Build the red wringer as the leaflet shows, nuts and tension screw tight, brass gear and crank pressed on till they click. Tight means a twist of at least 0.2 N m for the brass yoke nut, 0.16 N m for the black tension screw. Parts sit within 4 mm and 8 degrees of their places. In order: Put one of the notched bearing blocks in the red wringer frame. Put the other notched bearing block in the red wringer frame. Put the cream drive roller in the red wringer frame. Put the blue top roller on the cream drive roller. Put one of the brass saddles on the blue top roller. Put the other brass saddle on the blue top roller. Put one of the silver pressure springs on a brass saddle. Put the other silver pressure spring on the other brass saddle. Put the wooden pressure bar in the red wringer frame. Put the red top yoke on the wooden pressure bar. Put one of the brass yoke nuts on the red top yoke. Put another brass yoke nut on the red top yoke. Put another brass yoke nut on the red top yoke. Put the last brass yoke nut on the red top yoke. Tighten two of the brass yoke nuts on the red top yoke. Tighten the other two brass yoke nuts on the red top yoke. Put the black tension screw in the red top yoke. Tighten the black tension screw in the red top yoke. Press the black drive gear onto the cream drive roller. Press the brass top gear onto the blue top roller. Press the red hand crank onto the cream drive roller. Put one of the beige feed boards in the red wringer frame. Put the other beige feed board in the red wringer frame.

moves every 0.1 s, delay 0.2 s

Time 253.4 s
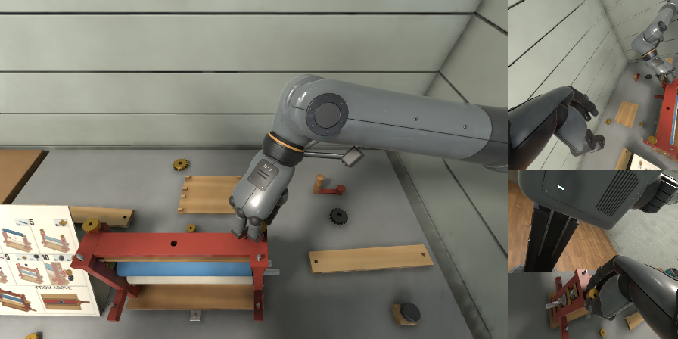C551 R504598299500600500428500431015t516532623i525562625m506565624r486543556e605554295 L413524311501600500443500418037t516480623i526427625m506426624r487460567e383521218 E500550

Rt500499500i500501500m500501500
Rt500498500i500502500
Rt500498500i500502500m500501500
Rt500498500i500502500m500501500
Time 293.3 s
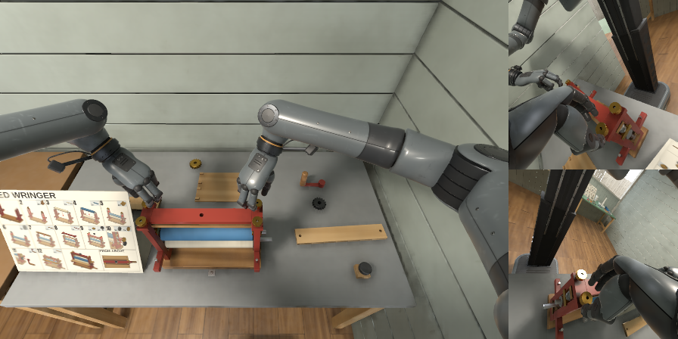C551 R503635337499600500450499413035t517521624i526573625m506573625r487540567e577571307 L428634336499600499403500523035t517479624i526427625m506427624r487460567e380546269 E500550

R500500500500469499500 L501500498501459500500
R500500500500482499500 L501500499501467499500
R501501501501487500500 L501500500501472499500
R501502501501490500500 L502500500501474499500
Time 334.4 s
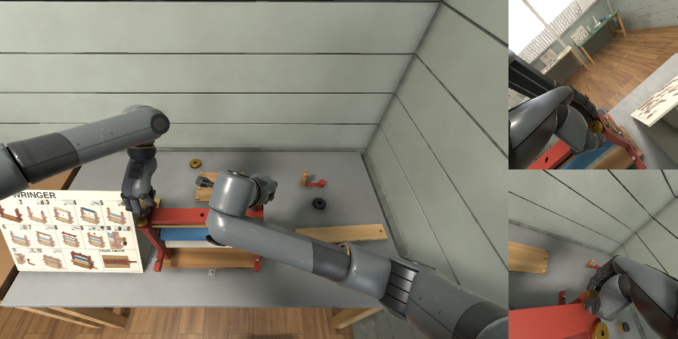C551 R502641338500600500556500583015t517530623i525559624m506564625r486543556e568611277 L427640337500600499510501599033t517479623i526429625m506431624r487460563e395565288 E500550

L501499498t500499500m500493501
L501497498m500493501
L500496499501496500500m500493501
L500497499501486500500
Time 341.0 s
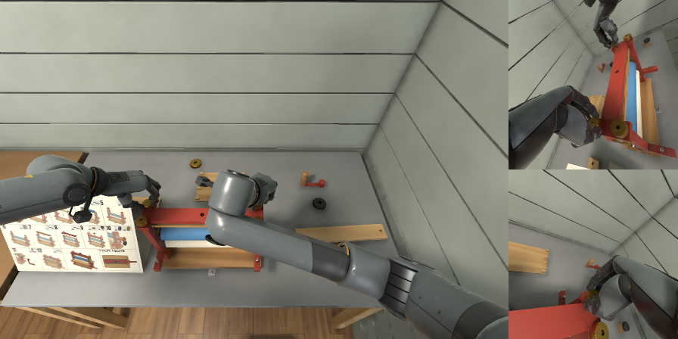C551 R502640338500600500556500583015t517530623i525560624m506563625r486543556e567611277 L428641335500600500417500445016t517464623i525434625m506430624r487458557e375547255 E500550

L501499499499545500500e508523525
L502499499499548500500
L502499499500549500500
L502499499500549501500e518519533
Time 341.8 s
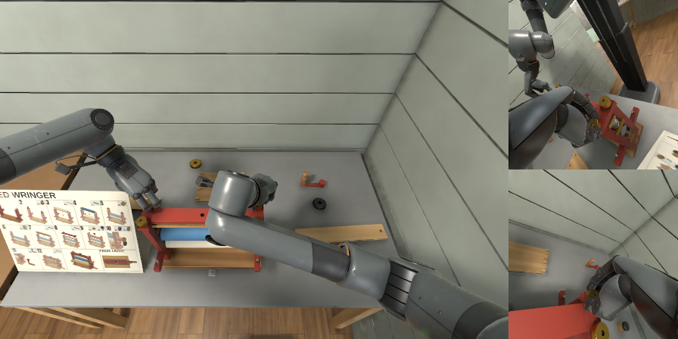C551 R502641338500600500556500583015t517530623i525560624m506563625r486543556e568611276 L427641336501600500428501569015t517465623i525436624m506432624r486457556e387564279 E500550

L503500497500530502500
L503499497500526501500
L503500496500525501500t501476490i499508497m500508497
L502500496500524501500
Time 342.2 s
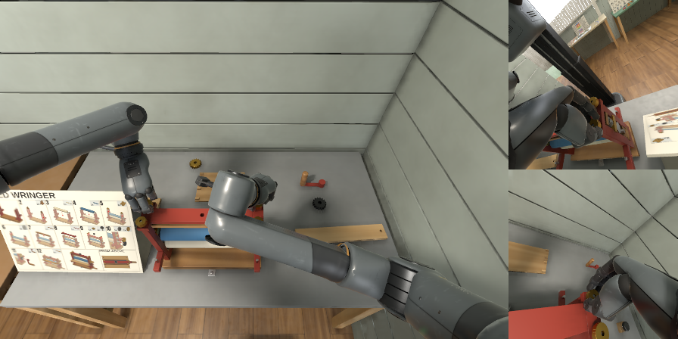C551 R502641338500600500556500583015t517530623i525560624m506563625r486543556e567611276 L427640337501600500470500595015t518466624i525436624m506433624r486457556e392565285 E500550

L502500496499523501500
L502500496499514501500
L502500496500505501500
Lt499475490
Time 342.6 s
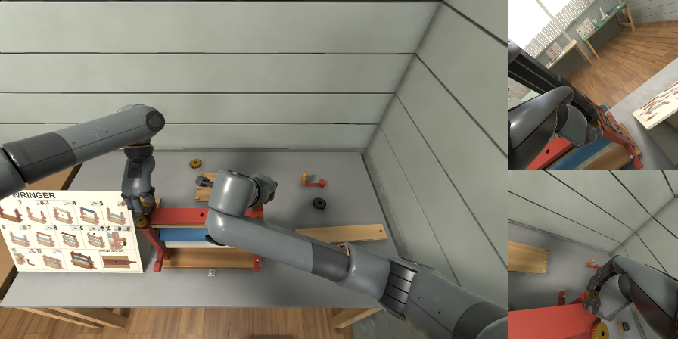C551 R502641338500600500556500583015t517530623i525560624m506563625r486543556e567611276 L427640337501600500506500600015t519466624i525436624m506433624r486457556e395566288 E500550

hold
Rt500519494i500496499m500487494 Lt499481493i500506498m500505498
Rt500507498i500499499m500495498 L502499495t500494498i500502499m500502499
R503499498t500499500i500501500m500501500 L502498495t501501500i500499500m500499500
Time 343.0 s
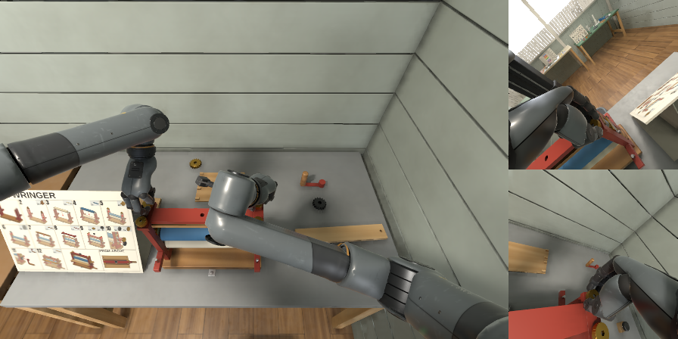C551 R502641338500600500556500583015t517530623i525560624m506563625r486543556e568611276 L427640337501600500510500599015t518466623i525436624m506433624r486457556e395566288 E500550

R503496498t500499500 L501495496t500501500e499494501
R502494498500498500500t500499500i500502500m500502500 L501493497500498501500t500500499i500497500m500497500e498489501
R501494499500489500500t500499500i500502500m500502500e512495504 L501495497500490501500t499500499i500497500m500497500e497489500
R501497499500479500500t500495500i501506500m500506500r500499502e524492504 L500498498500479501500t499506499i501493500m500494500r500501502e495494496
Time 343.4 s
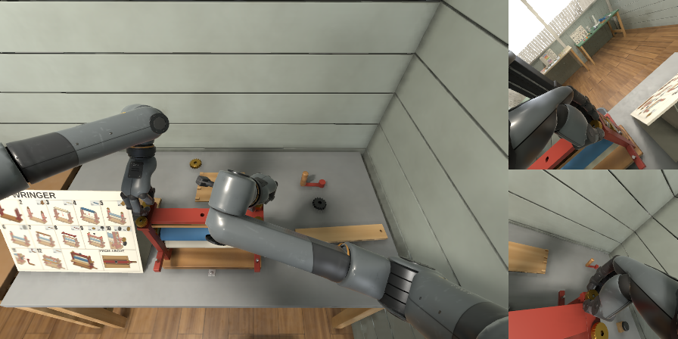C551 R502640338500600500556500583019t517527624i525562624m506565625r486543556e568611277 L427639337501600499510501599020t519470624i525435624m506433624r486457556e394563288 E500550

R500499499500467500500t500492500i501510501m500507500r500498505 L499500499500467500500t499511500i501493501m500494501r500501505
R499500499499457500500t500492500r500497506 L498501499500457500500t499510500i500496501m500496501r500501505
R500500499499453500500t500497500i500505500r500498507e547478500 L499500499500453500500t499505501m500500501r500501505
R500499499500452501500r500499505 L499499499501453499500t499501500r500501505
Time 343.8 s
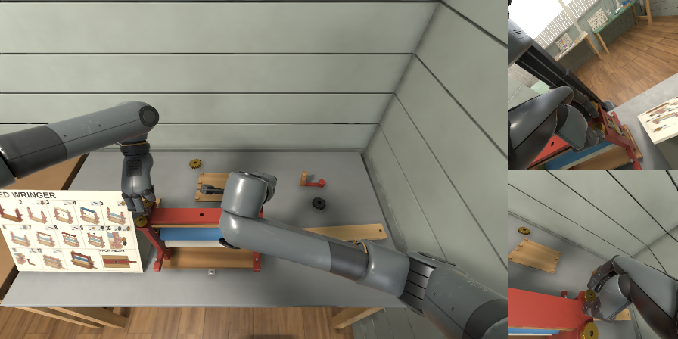C551 R502639338500600500520500598032t517522624i526570625m506571625r487542559e582606278 L427638336500600499472500596033t518476623i526428624m506426624r487458560e390562285 E500550

R501499499500452501500r500500504 L500499498501453499500i500499500r500501505
R501499499500452501500t500501500 L500499498500454499500i500499500
R500499499499452501500 L499500499500462499500
R500499500499452501500 L499501499500473500500
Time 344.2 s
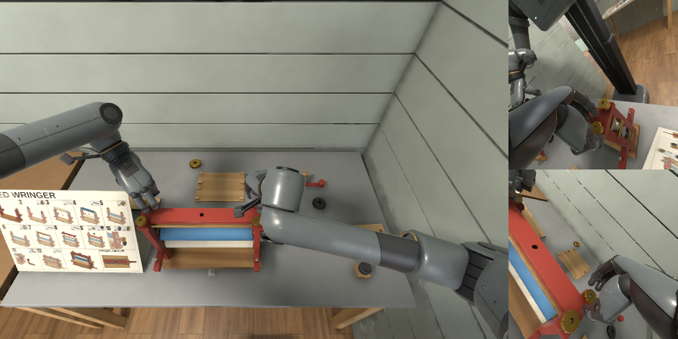C551 R502639337501600500450501587036t517520624i526572624m506573625r487540566e598594280 L427638336500600500416500554035t517479623i526428625m506427625r487460566e382558273 E500550

R500499502499453501500 L500503500501486500500
R501499502499456501500 L500505501
R501499502499463501500 L500506501
R499499501500472501500 L500505500500500500500
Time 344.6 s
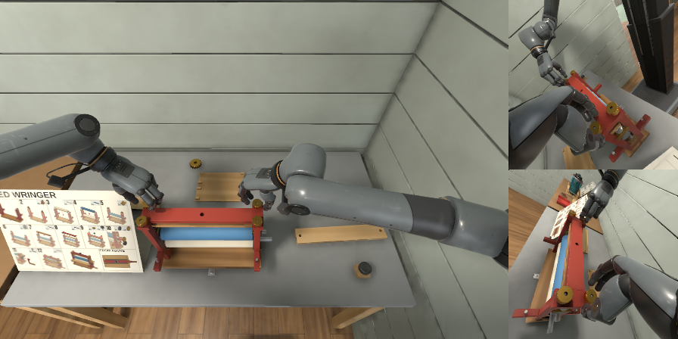C550 R502639337501600500408501540035t517521624i526572624m506573625r487540566e603581287 L427639336500600500403500523035t517479623i526427625m506427625r487460567e379556268 E500550

R499501499500484501500 L500504499
R499504499 L500504499
R500505499
R501505499
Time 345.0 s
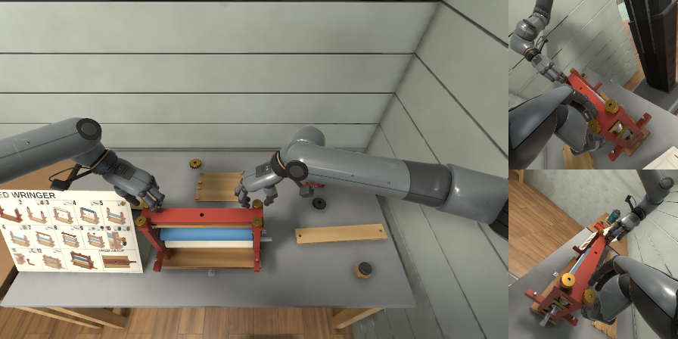C551 R502639337500600500400500498035t517521624i526572624m506573625r487540566e600575293 L427641335500600500402500522035t517479623i526427625m506427625r487460567e380557268 E500550

R500505500
R500505501
Ri500501501
Ri500502501
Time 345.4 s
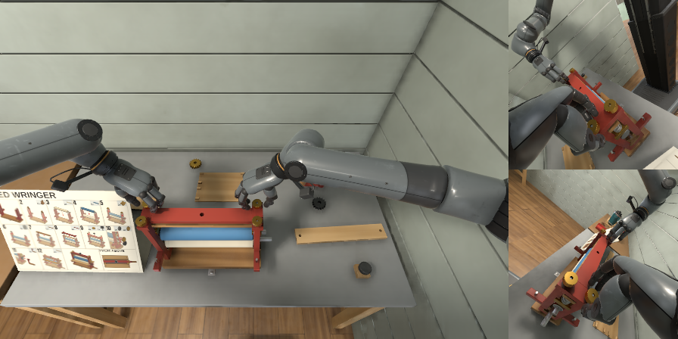C550 R502641337500600500400500498035t517521624i526572624m506573625r487540566e599575293 L427641336500600500403500522035t517479623i526428625m506427625r487460567e379557269 E500550

hold
hold
R500501501i500503501 L500499502
R500498501 L501498503
R500497501i500503501
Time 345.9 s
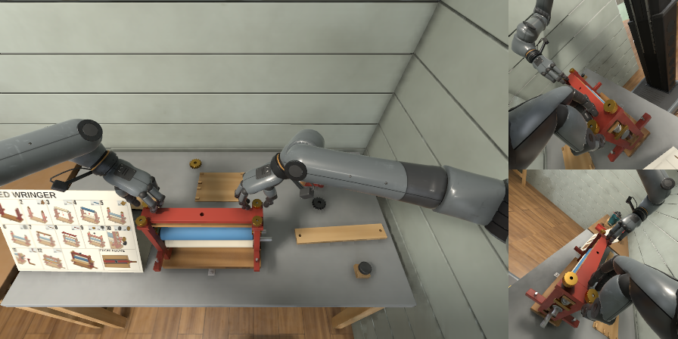C550 R502641337499600500400499498035t517521624i526571624m506573625r487540566e599575293 L427641336500600500403500522035t517479623i526428625m506427625r487460567e379558269 E500550

R500498501
Ri500499500
Rt500503500i500495499m500496500 Lt500498500i500503500m500503500
Rt500505500i499492499m500494500 L500499500t500496500i500505500m500505500
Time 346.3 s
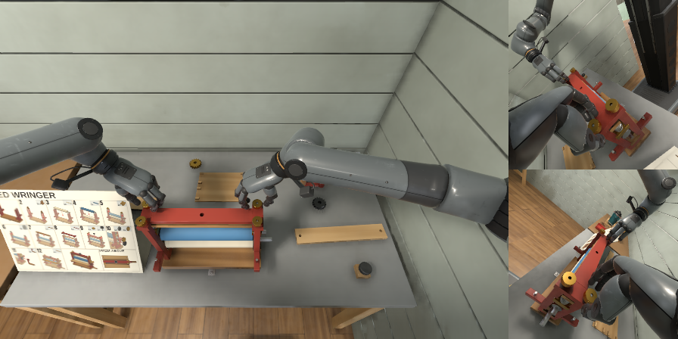C551 R502640337500600500400500498036t517521624i526574625m506573625r487540566e599575293 L428641336500600500402500522035t517479623i526427625m506427625r487460567e380557269 E500550

Lm500505500
Rt500504500i500495500m500494500 Lt500496500i500505500m500505500
Rt500504500i500496500m500494500 Lt500497500i500505500m500505500
Rt500504500i500496500m500494500 Lt500497500i500505500m500505500
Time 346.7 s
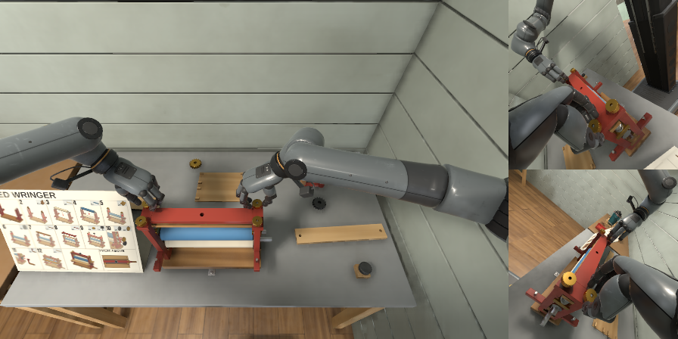C551 R502640337500600500400500498025t517525624i525567624m506567625r487540566e599575293 L428641336500600500403500522027t517475623i525432625m506432625r487460567e380557269 E500550

Rt500499500i500495500m500494500 Lt500496500i500505500m500506500
Ri500499500m500494500 Li499505500m500500499
Rt500508498i500497499m500496498 Lt500501500i500501500m500502499
Rt502522494i499491497m500491495r500500498 Lt501488497i499507498m500508497r500500499
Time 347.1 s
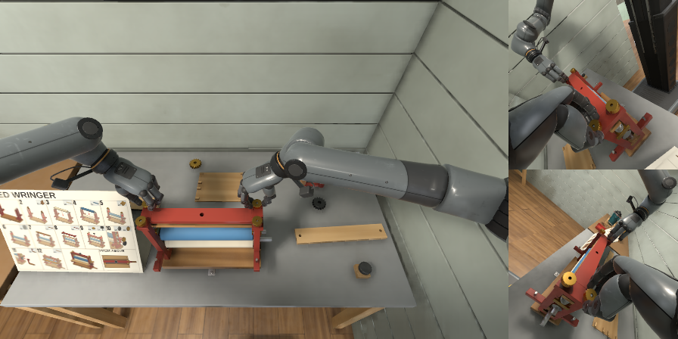C551 R502640337500600500400500498020t517526624i525563625m506561626r487540566e599575293 L428641336500600500403500522020t517472624i525437625m506436625r487460567e380557269 E500550

Rt503534487i499484494m500485491r500500497 Lt502478493i499512496m500514495r500500497
Rt503528490i499487495m500487493 Lt503472489i499515494m500515493
Rt503524492i499488496m500488494r500500497 Lt502475491m500514494r500500497
Rt503523492r500500497 Lt502478492i499512496m500512495r500500497
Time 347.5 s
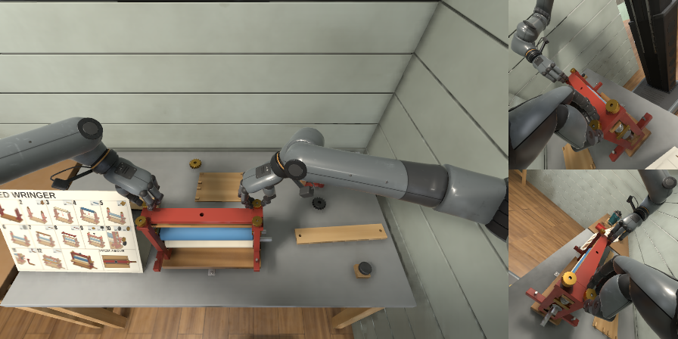C551 R502640337500600500400500498015t516529623i525563624m506560624r487540564e599575293 L428641336500600500403500522016t518470623i525438625m506437625r487460564e379557269 E500550

R499499500500501500500t503524491i499488496 L499499500500501500500t502477491i499512495m500513494
R499499500500508500500t503525491r500500497 L499499500500508500500t502473489i499514495m500515493r500500497
R500499500500515500500 L499500500500515500500t503470488i499516494m500517492r500500497
R500499500500518500500t504527490i499487495m500487494r500501497 L499499500500519500500t502472488
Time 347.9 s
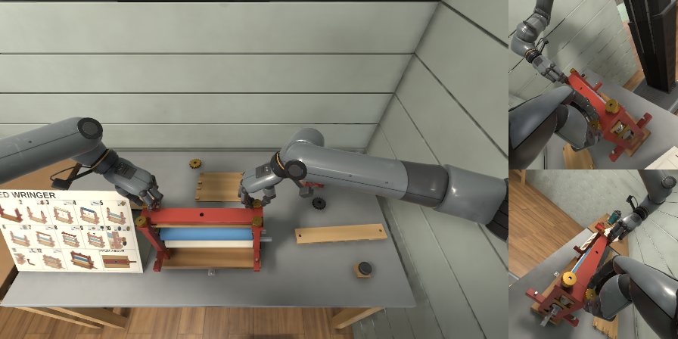C551 R502640337500600500400500503016t516529623i525563624m506560624r487540561e600575292 L427641336500600500404500527016t518469623i525438624m506437625r487460561e380558269 E500550

R500499500500519500500t506528489i499486495m500486493 L499499500500519500500t501477492i499513496m500514494r500499497e508503515
R500499500500519500500t507531487i499484494m500484492r500501498 L499500500500519501500t501479492i499512496m500513494
R500499500501519500500t508533486i499483494r500501499 L500500500500519501500t501477492m500514494
R499499500501519500500t509533486r500501499 L499499500500519500500t502474489i499515494m500515493r500499499
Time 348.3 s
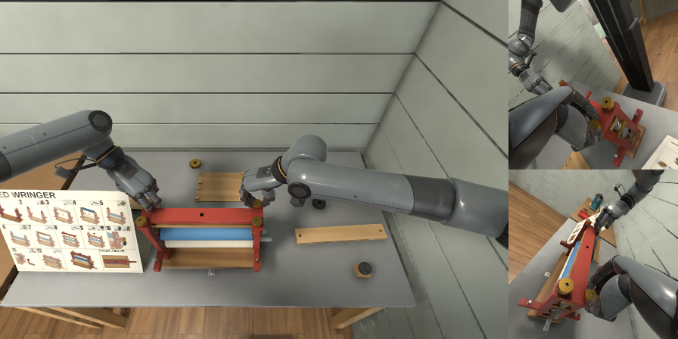C551 R502640337500600499404500528015t514529623i525562624m506560625r487541558e602577289 L427641336500600500413500550016t518469623i525438625m506437625r487459558e382560274 E500550

R499499500500520500500m500483491r500501499 L499500500500519500500t502471487i499516493m500517492
R500499500500520500500i499484494 L499500500500519501500t502469486i499517493m500518491r500499499
R500500500500519500500e497513492 L500499499500519501500
R500500499500519500500 L500499499500519500500t501470487
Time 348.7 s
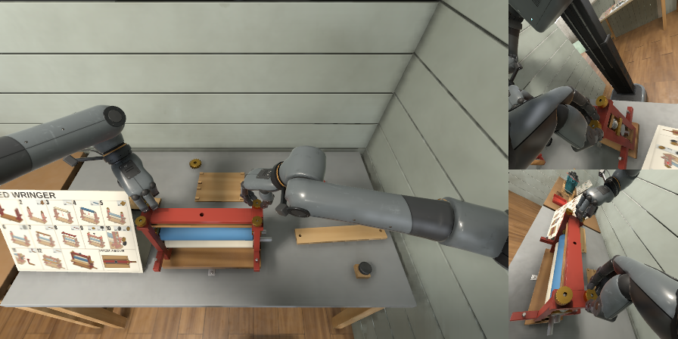C551 R502640337500600499418500557015t513530623i525561624m506560625r486543556e602585283 L427641336500600500434500575015t519469623i525439624m506437625r487458557e387562280 E500550

R500500499500520500500t512534486 L500499499500519500500
R500500499500520500500 L500499499500519501500
R500500499500519499500 L500499500500519501500
R498500498500519499500t513534485m500486493 L500499500500520500500
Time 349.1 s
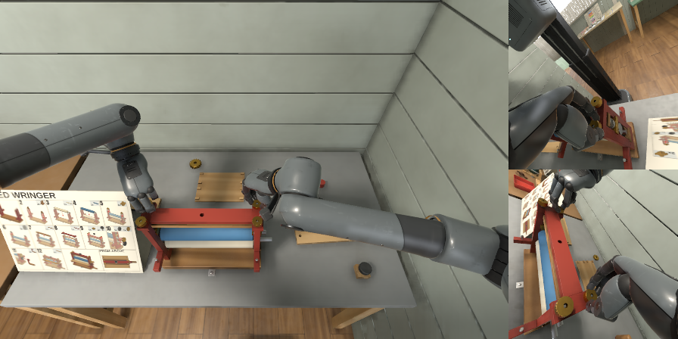C551 R502640337500600499435500576015t512530623i525561624m506560624r486543556e601590281 L427641336500600500455500589014t520469623i525439624m506437624r486458556e389564283 E500550

R498499498500520500500 L500499500500520500500t498470486m500517492
R498499498500520500500 L500499500500520500500
R498499498500518500500t515534485i498483493 L500499500500518500500t496470486e505497507
R498499498500511500500 L500499499500511501500
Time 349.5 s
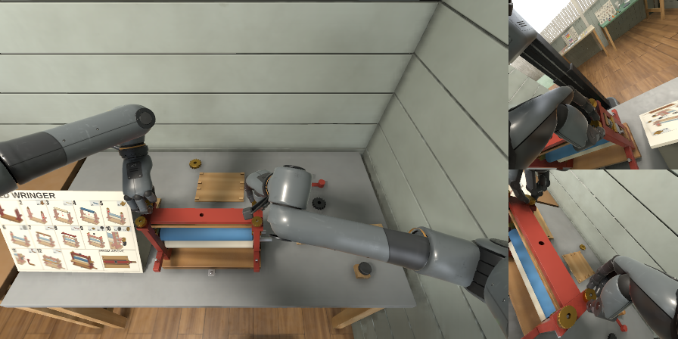C551 R502640338500600499463500593013t511530623i525562624m506558624r486543556e595598278 L427641337500600500486500599014t522469623i525439624m506438624r486458556e393565287 E500550

Rt517533485i498482493 L500499499t494470487
L500499499500502500500
R497499499500501499500
Rt518534485m500487494
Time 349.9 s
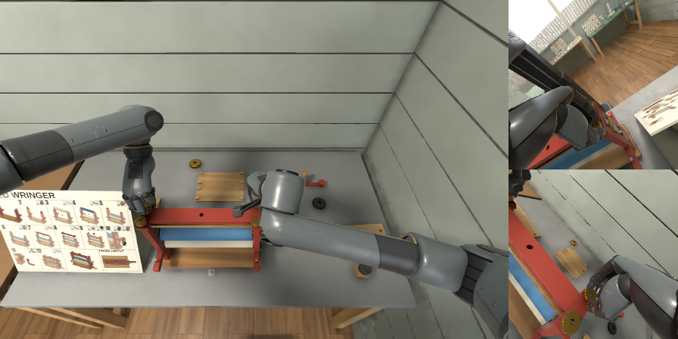C551 R502640337499600500471500596013t511531623i525562624m506558624r486543556e593600277 L427641337500600499495501600014t522469623i525439624m506438624r486458556e393564288 E500550

Lt494469486i499516494m500516492
Rt519534484 Lt494476491i499512496m500512495
Lt498492498i500504499m500504499
R497499498 L499498499t504500500i500500499m500499500
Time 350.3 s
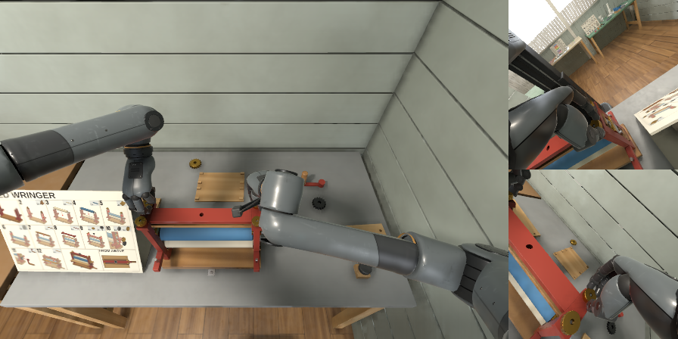C551 R502640338500600500472500596013t511530623i525562624m506557624r486543556e592600278 L427641337500600499495501600015t520469623i525439624m506438624r486458556e393564288 E500550

Rt517535484i498480492m500492496 L499496499t505501500i500499500m500499500
Ri498478491m500502501 L498494499500499500500t503501500m500498500
R491499498t512532485i498479492m500499499 L497495499501490499500t501501500i500499500m500497500
L496499499500480499500t499505500i500496500m500494500r500501502
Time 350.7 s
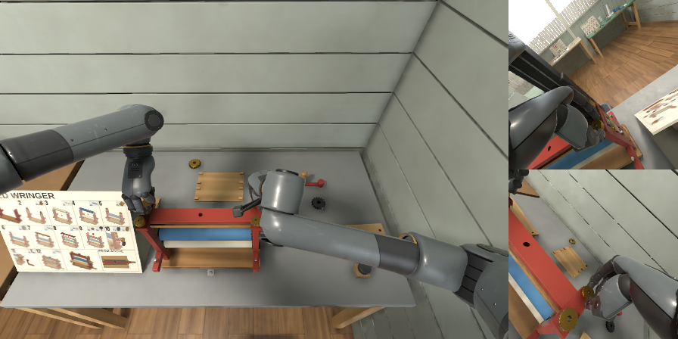C551 R503640338501600500473500596007t517532623i525564625m506547619r486543556e592600278 L427639337499600499496501600020t521472623i525435625m506437625r486458556e392564288 E500550

L495501498500469500500t497507500i501492500m500492500r500501505
L496501499500461500500t496506500m500493500r500501505
L497501499500457499500r500501505e484492481
L497501499500457499500i500498500r500501505
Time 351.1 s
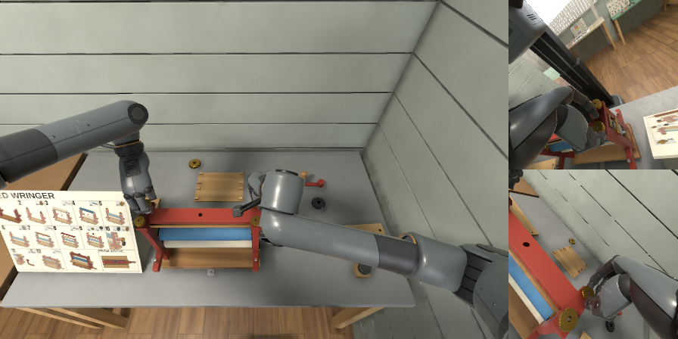C551 R503640338501600500473500596007t517532623i525564625m506546618r486543556e592600278 L426638336499600500453500588032t519478623i526430625m506429625r487459560e388563283 E500550

L497500500500465499500t499501500r500501505
L498501500500475499500
L498504500501487499500
L497506500501496499500r500500501
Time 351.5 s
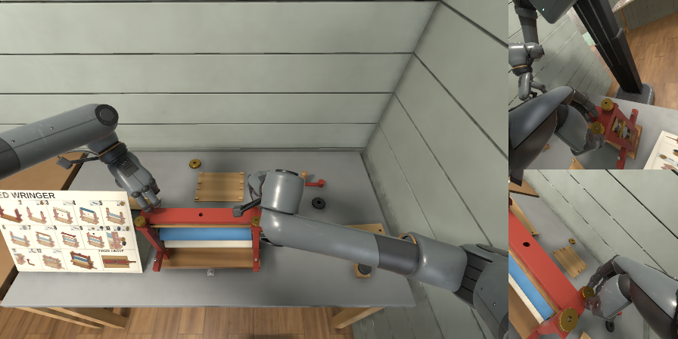C551 R503640338501600500473500596007t517532623i525564625m506546618r486543556e592600278 L427639336499600499415500553035t517479623i526428625m506428625r487460566e382559275 E500550

hold
R491499498
hold
hold
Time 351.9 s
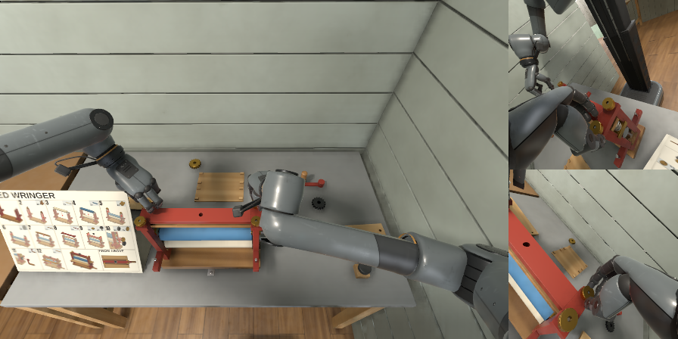C551 R503640338501600500473500596007t517532623i525564625m506546618r486543556e592600278 L427640336500600500413500550035t517479623i526428625m506428625r487460567e382560274 E500550

hold
hold
L496502500
L495502500
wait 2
Rt513531485i498479491 L497502499
L497503499t499498500i500503500m500503500
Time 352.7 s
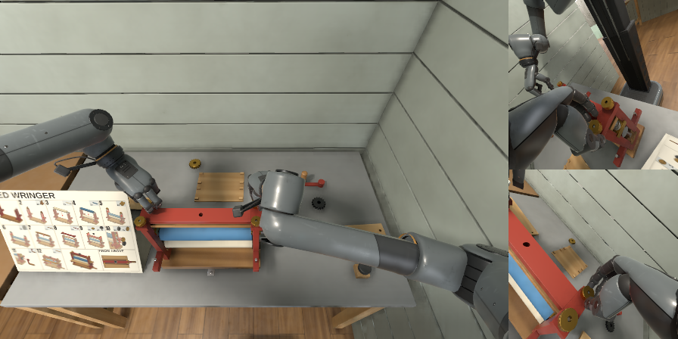C551 R503640338501600500473500596007t517532623i525564625m506546618r486543556e592600278 L426640336500600500413500550035t517479623i526428625m506428625r487460567e382560274 E500550

Lt499496500i500505500m500505500
Lt500496500m500505500
Lt500496500i500505500m500505500
Lt500496500i500505500m500505500
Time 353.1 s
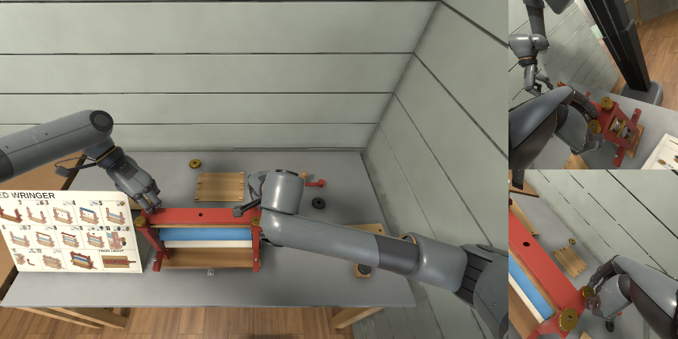C551 R503640338501600500473500596007t517532622i525565625m506546618r486543556e592600278 L426641336500600500413500550028t517476623i525432625m506432625r487460567e382560274 E500550

Li500505500m500505500
Lt500496500i500505500m500501500
Lt500499500i500505500
Lt500501500i500505500
